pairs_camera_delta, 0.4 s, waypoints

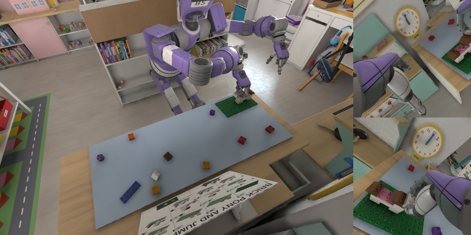R 365 -142 934, 5 63 77, 42 69 -59, 26, tips 15 25 124, 23 66 126, 7 66 125, -10 43 56. L 582 -302 978, 6 64 77, -26 -73 63, 71, tips 15 12 123, 15 -104 124, 6 -44 74, -10 -41 66. Base. Camera 753, -5 -64 -77

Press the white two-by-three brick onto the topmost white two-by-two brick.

R: position x=+3 y=+3 z=+5 rotation rx=+0.0 ry=-0.2 rz=-1.4 grip=-15 thumb thumb_x=+4 thumb_y=+30 thumb_z=-11 index index_x=-2 index_y=-16 index_z=-5 middle middle_x=-1 middle_y=-14 middle_z=-6 ring ring_x=+0 ring_y=-1 ring_z=+0 | L: position x=+0 y=+0 z=+0 grip=+1 thumb thumb_x=+0 thumb_y=+0 thumb_z=+0 index index_x=+0 index_y=-2 index_z=+0 middle middle_x=+0 middle_y=+0 middle_z=+0 ring ring_x=+0 ring_y=+0 ring_z=+0 | base forward=+0 left=+0 turn_left=+0.0
